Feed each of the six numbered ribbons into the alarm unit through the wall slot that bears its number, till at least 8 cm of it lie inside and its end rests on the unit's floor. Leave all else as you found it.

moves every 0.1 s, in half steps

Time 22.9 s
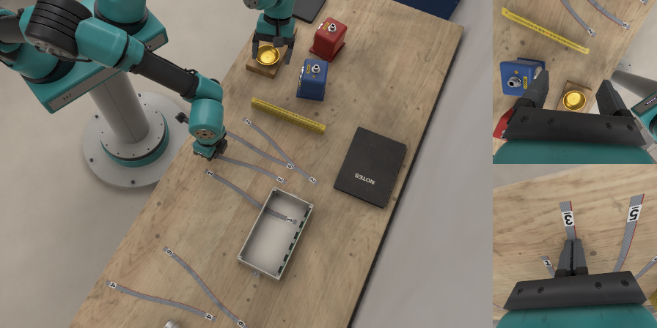C568 R473788375500600500545500589001 L516748429492592462402500520080

R500490500
R500476500
R500454500
R500434500
R503406499500502500500
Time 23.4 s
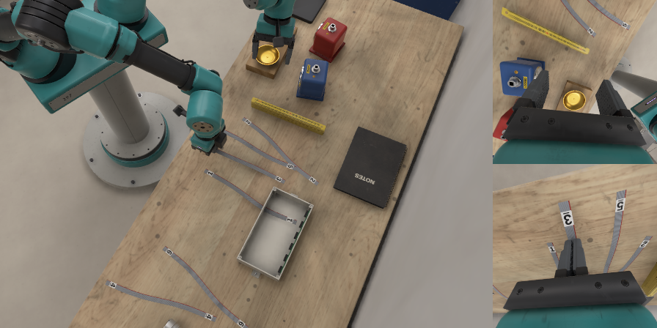C568 R473778375500600500545500589001 L516748429492592462402500520080

R503388499500506500500
R500378500500514500500
R501380498500522500500
R500382496500532500500
R496390489499544502500
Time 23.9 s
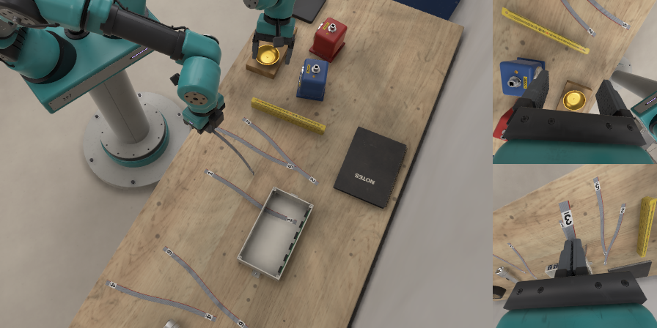C568 R473742374501600500563500577001 L516748429492592462402500520080

R490412479499562502500
R485434466500578500500
R483456458500586500500
R482470455500590500500
R480482455500590500500
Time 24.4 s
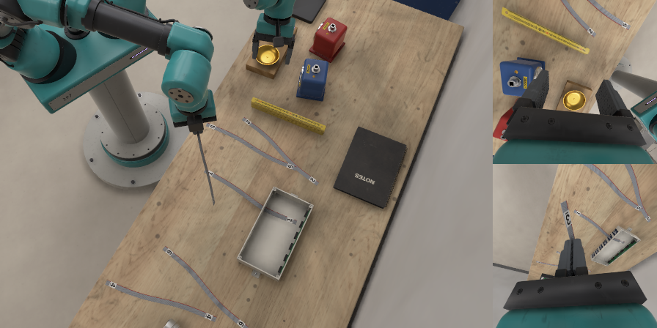C568 R468728364501600500600499510001 L516748429492592462402500520080

R478488454499590502500
R479492452499590502500
R480496450500592500500
R481500453500590500500
R481502453499588502500
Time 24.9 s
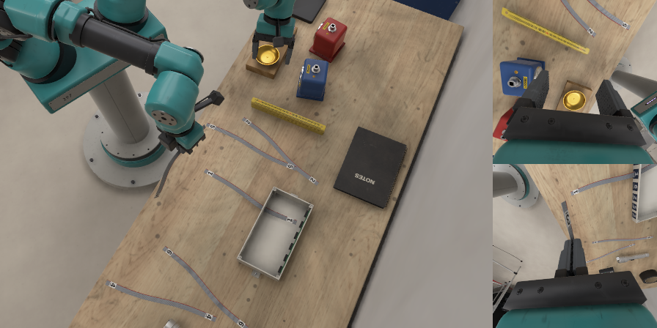C568 R462726351500600500572500431001 L516748429492592462402500520080

R482506451499590502500
R486510446500592500500
R492516447498588499500
R496524445497588501500
R509540442500584500500
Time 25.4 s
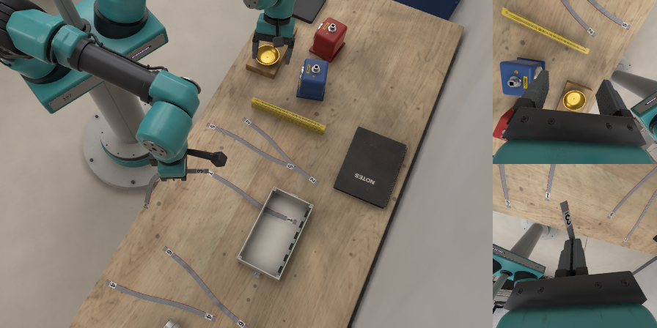C568 R459731336500600500494500400001 L516748429492592462402500520080

R523556440500578500500
R541574449499554502500
R556590454500532500500
R560600460500518500500 L500500500
R554604467498510499500
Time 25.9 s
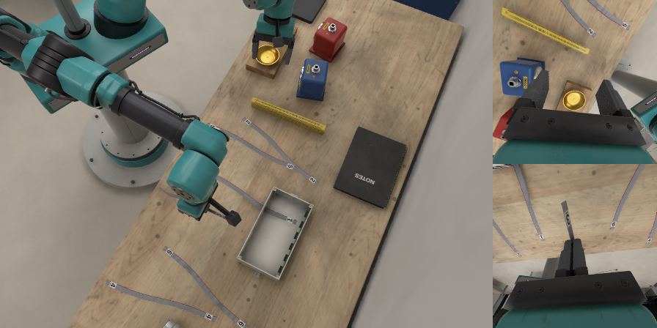C568 R472754323499600501457500410001 L516748429493592462402500520080

R545608476498504499500
R535610479498502499500
R524606483
R515590487
R506564492
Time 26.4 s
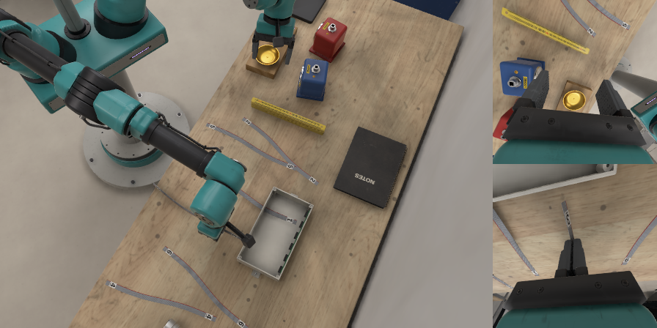C568 R479781318500600500455500411001 L516748429492592462402500520080

R501540494
R497520492
R495516491
R494510486
R491506482
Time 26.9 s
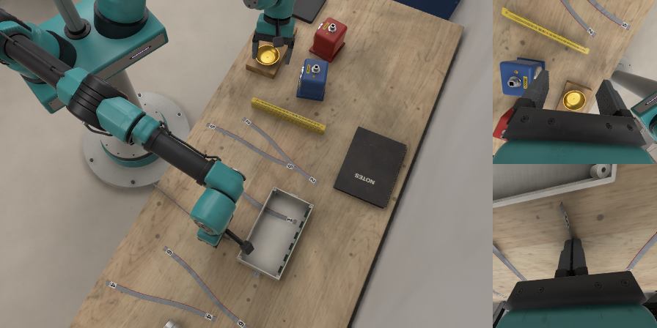C568 R478787315500600500455500410001 L516748429492592462402500520080

R490506484
R494508486
R497506492
R499502497
hold
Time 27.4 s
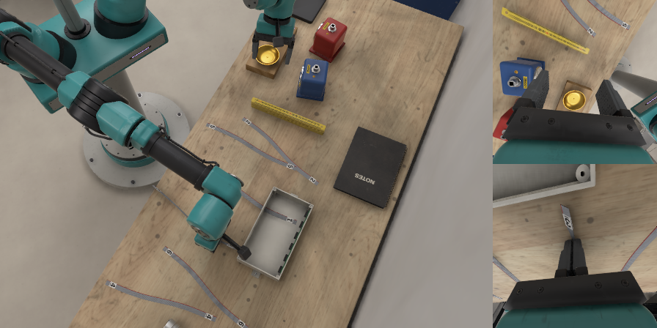C568 R477787312500600500455500411001 L516748429492592462402500520080

hold
hold
hold
hold
hold
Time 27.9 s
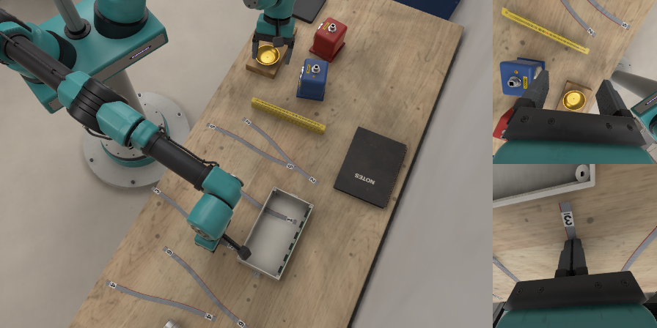C568 R477787312500600500455500411001 L516748429492592462402500520080

hold
hold
hold
hold
R508498497497500492500
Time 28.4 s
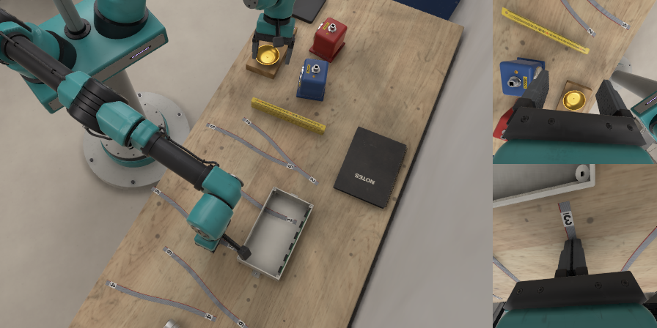C568 R477787312501600499455500411001 L516748429492592462402500520080

R514494494494500486500
R511494496
R504496500497500496500
hold
hold
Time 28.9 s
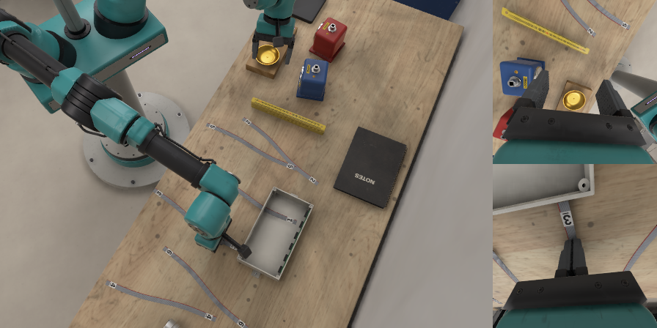C568 R479787311507600496455500410001 L516748429492592462402500520080

hold
hold
hold
hold
hold
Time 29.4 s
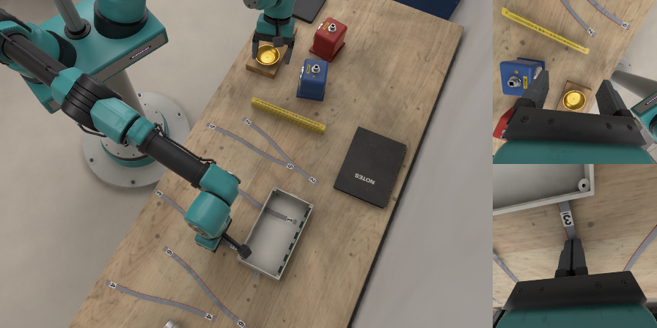C568 R479787311507600496455500410001 L516748429492592462402500520080

R501500498
R503500495
R505502494
R509502495
R508502497
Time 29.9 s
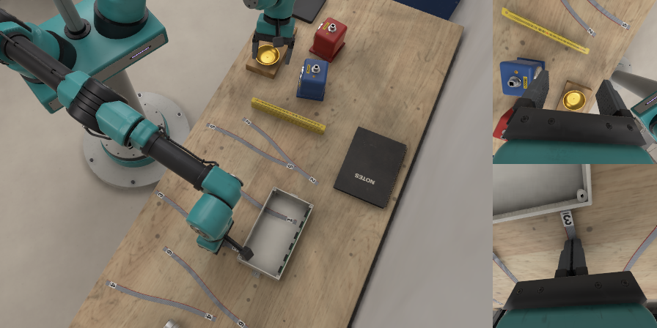C568 R480787310507600496455500411001 L516748429492592462402500520080

hold
hold
hold
hold
R518498491496500489500
